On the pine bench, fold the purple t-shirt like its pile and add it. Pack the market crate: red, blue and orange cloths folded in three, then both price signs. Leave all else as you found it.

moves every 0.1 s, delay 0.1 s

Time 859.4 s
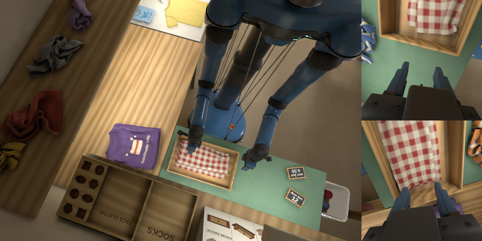C575 R524803287493597477472476407052e548761375 L604803263493597477529524593052e647761344

B530555500
B528553500
B525548500
B522541500
B518532500
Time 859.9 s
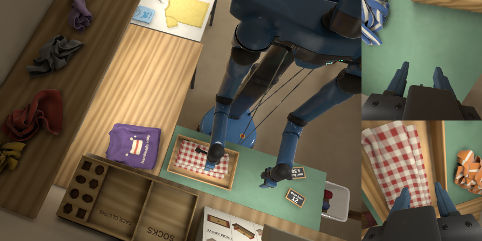C575 R548804264493597477472476407052e571761353 L627804240493597477529524593052e669761322

R498499502 B512523500
B506512500
hold
hold
hold
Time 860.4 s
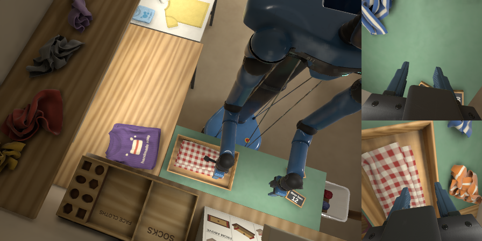C575 R554803257493597477472476407052e576761348 L634803234493597477529524593052e674761317

hold
hold
hold
hold
hold
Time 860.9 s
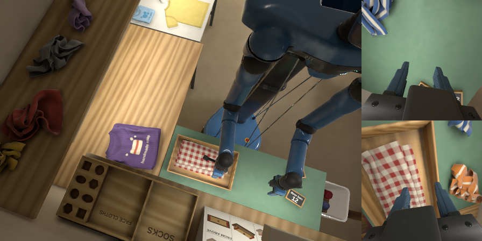C575 R554803257493597477472476407052e576761348 L634804234493597477528524593052e674761317

hold
hold
R500499500 L500499500
Re500505499 Le499505499
Re500509498 Le499509498
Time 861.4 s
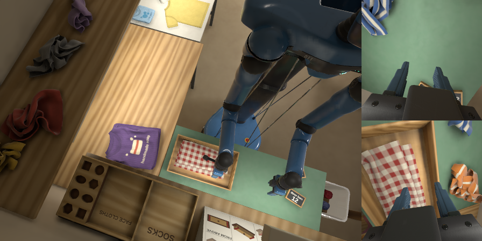C575 R554803258493597477472476407052e576762348 L633803234493597477529524593052e674762317

Re499512497 Le499512497
Re499514496 Le498514497
Re499516495 Le498516496
Re499517494 Le497517495
Re499518494 Le497518494
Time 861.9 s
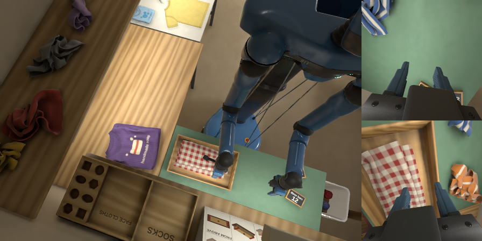C575 R554803258493597477472476407052e575770346 L633803234493597477529524593052e673770315

Re498519493 Le497519494
Re498519492 Le496519493
Re498519492 Le496519493
Re498518492 Le496518493
Re498516492 Le496516493
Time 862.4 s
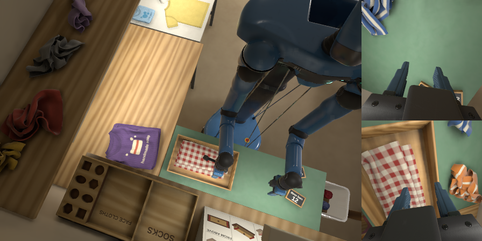C575 R554803257493597477472476407052e574781342 L633803234493597477528524593052e671780311

Re498514493 Le497514493
Re499512494 Le497512494
Re499509495 Le498509496
R500501500 L500501500
Re500504498 Le499504498
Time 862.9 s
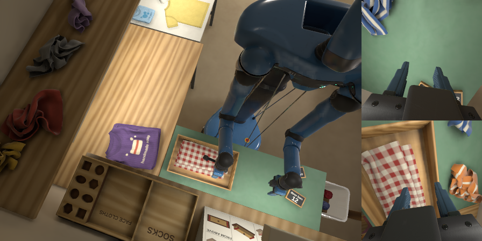C575 R554803257493597477472476407052e574786339 L633803234493597477528524593052e670786309

hold
hold
hold
hold
R502500496499505498500 L498500496500494502500
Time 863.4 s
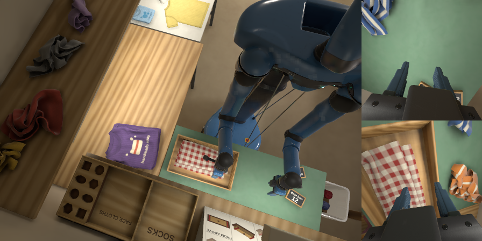C575 R554803257493597477472476407052e573787338 L633803234493597477529524593052e670786308

R503500491498509496500 L496501492500488504500
R503501489498510495500 L496502490500486505500
R502502489498511495503 L496502490500486505500
R502501489497511495500 L495501490500486506500
R503500489497511495500 L495500491500486506503
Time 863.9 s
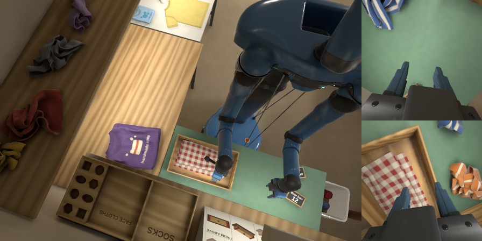C575 R555804252496597474453476415055e573786335 L631804229490596475502525597052e669786306

R503500489497511495500 L496501491500486505500
R503500489497510495500 L496501491500486505500
R503501490498510495500 L495501491500486505500
R502500489498511496500 L495501490500486505500
R502500488497511496500 L496501490499486505500
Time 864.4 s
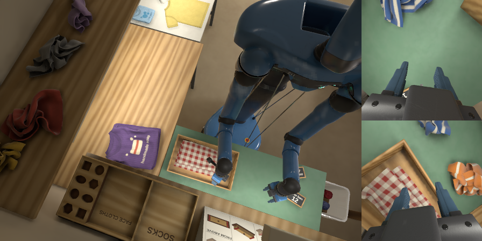C575 R557804246499595470434477428055e572785332 L628805223488595472474524593055e668785303

R503500489497510495500 L496501491499486505500
R503500490498510495500 L496501491500486505500
R502500490498511495503 L496501491500486505503
R502500489497511495500 L496501490500486505500
R503501489497510495500 L495501490500486505500
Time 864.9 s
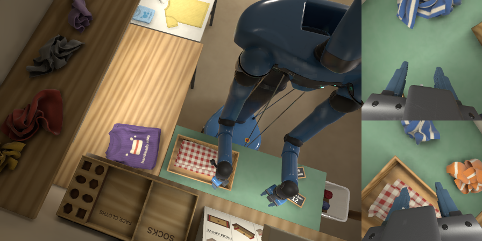C575 R558804240502594466419481445058e572784330 L626806218487594468447521582058e667784301

R503501489497510496500 L496501491500486505500
R503500489498511496500 L496501491500486506500
R503500489498511495500 L496501491500486505500
R502500489497510495500 L496501490499487505500
R502500489497510495500 L496501490499487505500
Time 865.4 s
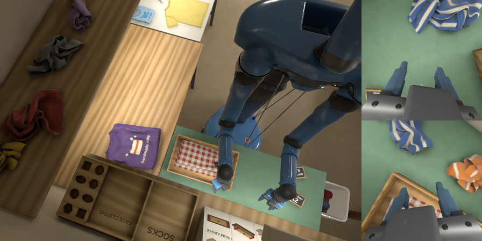C575 R560805233502592461408487463058e572783328 L624806213487593465426514565058e665783299

R502500489498511495503 L496501490500486505503
R502500489497511495500 L496501491500486505500
R502500489497510495500 L496501491500486505500
R502500490498510496500 L496501491500486505500
R502500489498511496500 L496501490500486505500
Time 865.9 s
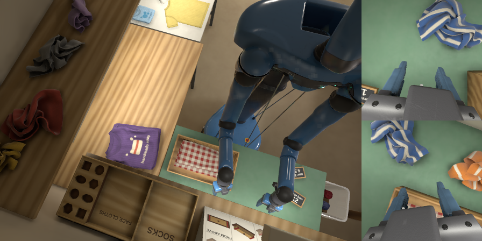C575 R561805227502590456402494483061e572782326 L621807207488592461410506543061e664781296

R502500489497511495500 L497501490500486505500
R502500490497510495500 L497501491500487505500
R502500494 L498500495499492503500
hold
R500499500500500500500 L500500501
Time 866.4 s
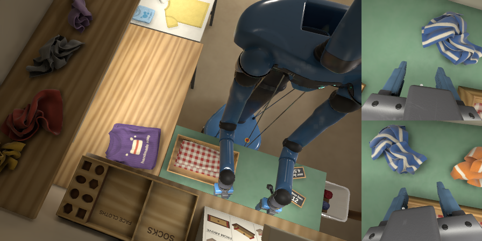C575 R562805223502588453400500496061e573782324 L620808204490591459403501526061e662780294

hold
B500501501
B501504510
B503509527
B505514543
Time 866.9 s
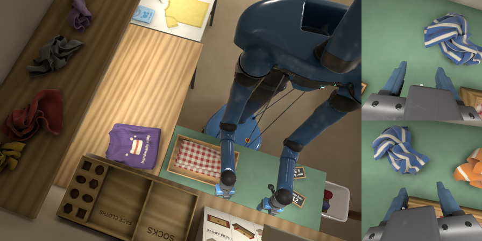C575 R568805219504588453400501492061e576782321 L627808203492590458403501522061e667780295

L504501498501500501500 B506518554
B507520560
L502500500 B507519559
B505516549
B503511534
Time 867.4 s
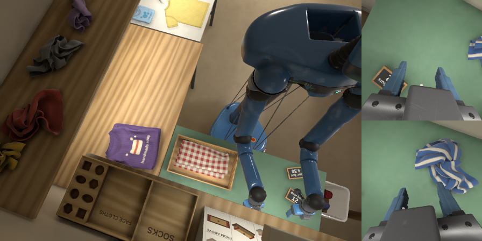C575 R610805202513589455404500472061e595782303 L672808198499591458400500502061e690780296

B502505517
hold
hold
hold
R501500500
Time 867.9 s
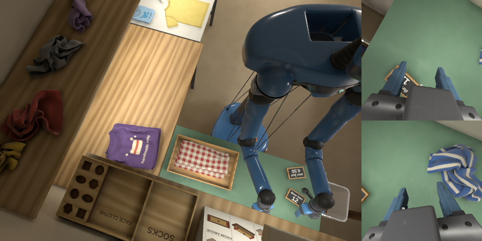C575 R615805201515588456405500469061e598782301 L676808199501591458400500499061e693780297

hold
hold
hold
hold
hold
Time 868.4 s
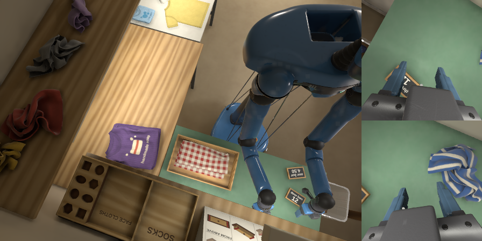C575 R615805201514588455405500469061e598782301 L677808199501591458400500499061e693780297

R500503500e500504500 L500503500e500504500
R501510500e500511500 L501511500e500511500
R501518500e500518500 L501519500e500518500
R500524500e500521501 L500524500e500521501
R499526500e500522502 L499525500e500522502
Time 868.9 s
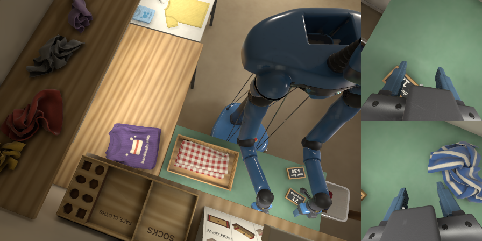C575 R615813201514588456405500469061e598788302 L677816198501591458400500499061e693787297

R499523500e500521501 L499522500e500521501
R500519500e500520500 L500520500e500520500
R501518501e500520500 L501518500e500520500
R501515501e500520499 L501515501e500520499
R500508500e500513498 L500507500e500513498
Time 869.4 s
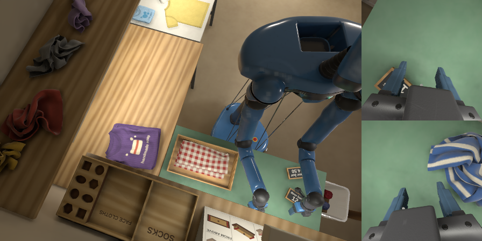C575 R615824201514588456405500469061e598800302 L677827199501591458400500499061e693798297

hold
hold
hold
R500500501
R500500500
